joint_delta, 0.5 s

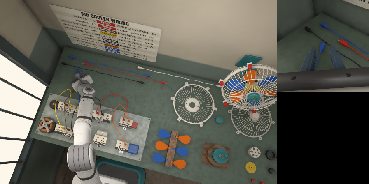R joints -22 32 99 110 20 55, 707 335 63, 62 59 -53, 70 -71 3, 30. Torso joints 353. Base. Camera 359 -116 1255, 26 6 -96, 24 -97 0

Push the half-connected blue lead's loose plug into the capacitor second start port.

R495524495566500459500
